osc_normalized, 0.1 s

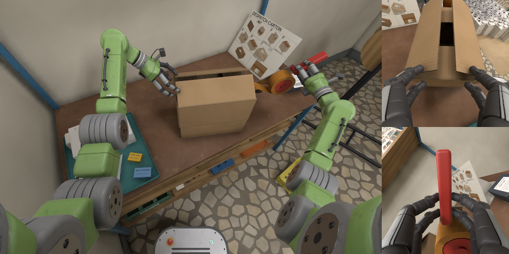R 751 -481 306, 99 14 0, 8 -59 -81, 16, tips 18 -15 147, 18 16 146, -18 17 146, -18 -15 146. L 679 73 282, 10 -67 -74, -99 -14 0, 89, tips 19 54 147, 18 -51 147, -18 -48 147, -18 49 148. Base. Head 0 55. Camera 107 -2 784, 57 0 -82, 0 -100 0

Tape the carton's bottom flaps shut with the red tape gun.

[-0.003, 0.023, -0.017, -0.004, 0.000, 0.007, 0.99, 0.000, 0.000, 0.000, 0.000, 0.000, 0.000, 0.000, 0.000, 0.000, 0.000, 0.000, 0.000, 0.002, -0.007, -0.051, 0.000, 0.000, 0.000, -0.29, 0.001, -0.029, 0.001, 0.000, 0.045, 0.001, 0.000, 0.032, 0.001, 0.000, -0.025, 0.004, 0.000, 0.000, 0.000, 0.000, 0.000]
